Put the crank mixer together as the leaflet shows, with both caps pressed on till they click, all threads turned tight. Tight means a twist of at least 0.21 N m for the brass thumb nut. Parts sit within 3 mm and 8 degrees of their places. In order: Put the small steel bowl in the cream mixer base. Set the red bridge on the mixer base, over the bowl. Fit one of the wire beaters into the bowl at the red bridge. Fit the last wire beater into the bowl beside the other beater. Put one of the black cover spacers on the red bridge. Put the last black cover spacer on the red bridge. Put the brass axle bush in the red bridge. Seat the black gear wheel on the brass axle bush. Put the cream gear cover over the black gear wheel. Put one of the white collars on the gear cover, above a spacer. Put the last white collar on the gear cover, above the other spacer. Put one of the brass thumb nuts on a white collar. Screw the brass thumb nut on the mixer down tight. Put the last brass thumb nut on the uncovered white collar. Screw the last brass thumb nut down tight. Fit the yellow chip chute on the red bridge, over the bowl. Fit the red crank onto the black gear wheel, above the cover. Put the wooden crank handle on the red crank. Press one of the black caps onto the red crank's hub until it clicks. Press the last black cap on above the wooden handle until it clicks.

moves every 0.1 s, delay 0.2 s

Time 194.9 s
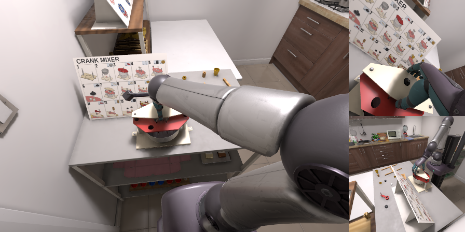C552 R484622354501600500490500600083t515499625i521596626m504597625r488596622l473594607e534530261

R501506499
hold
hold
R501499499
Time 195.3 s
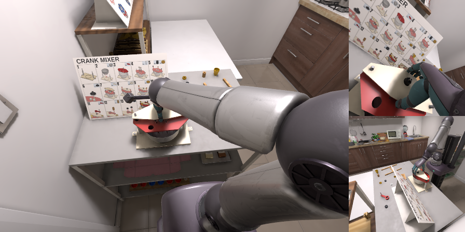C552 R484624354501600500490500600083t515499625i521596626m504597625r488596622l473594607e533530262

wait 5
R501499500500501499500
R501498500500501498500
R500499500
hold
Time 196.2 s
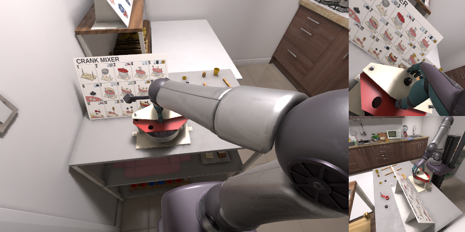C552 R484624354501600500491500600083t515499625i521596626m504597625r488597622l473594607e533530262

R500500499
hold
R501500498
hold
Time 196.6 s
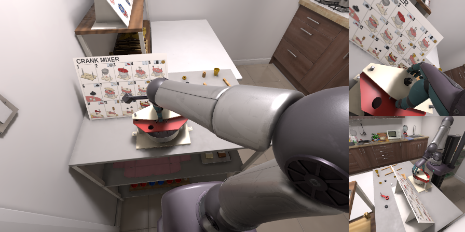C552 R484624354502600500491500600083t515499625i521596626m504597625r488597622l473594607e533530263

R502500499
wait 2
R502500500
hold
R501500500
R500500500
hold
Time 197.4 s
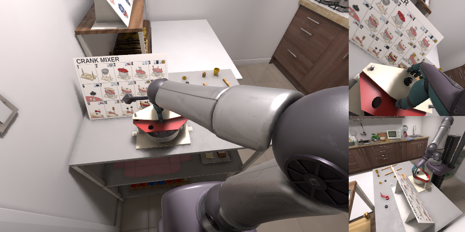C552 R484625354502600500491500600083t515499625i521596626m504597625r488597622l473594607e532530263

R500501499
R501500499
hold
hold
R501501499t500517501i499490501m500495500
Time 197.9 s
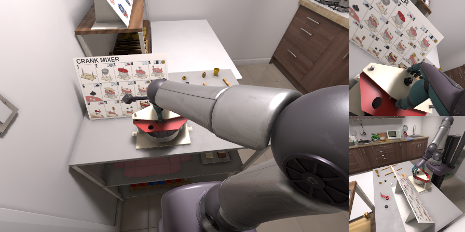C552 R484625354502600500491500600083t515499625i521596626m504597625r488597622l473594607e532530263

Rt500506501i500497501m500498500r500499500
Rt500499500i500501500m500501500r500501500l500501500
Rt500497500i500503500m500503500r500503500l500503499
Rt500496500i500501500m500505500r500505500l500505498
Ri500500501
Rt500498500i500502500
hold
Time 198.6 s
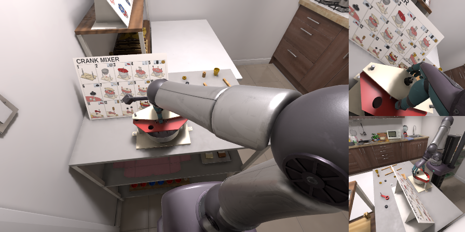C552 R484625354502600500491500600090t515495625i521599626m504600625r488600622l473597606e532530263

R501497500
R502489500t500499500r500501500l500504498
R502481502500499500500i500502499
R506478511500496500500t500498499r500501500
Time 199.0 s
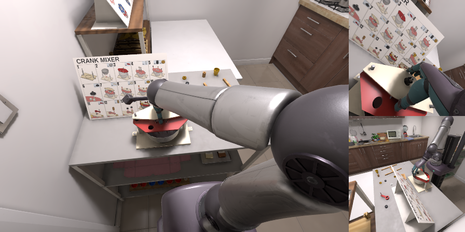C552 R484625354502600500491500600094t515493625i521600626m504602625r488602621l473598605e532530263

R510480523500493500500
R514484540500489501500l499500500
R516488551500486501500t500499500
R513494551501487501500
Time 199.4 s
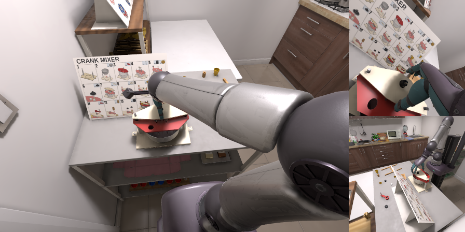C552 R485619357502600500488500599094t515492624i521598626m504602625r488603621l473602603e533530262

R509498543501490500500
R505500528501493500500
hold
hold
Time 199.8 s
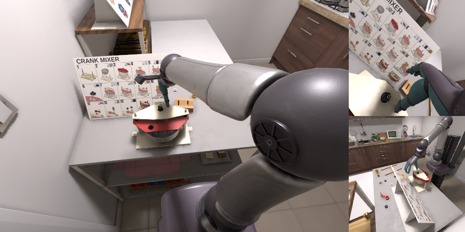C552 R489617371502600500475501597095t515490624i521598627m504602625r488603621l472602604e529530270

hold
hold
hold
hold
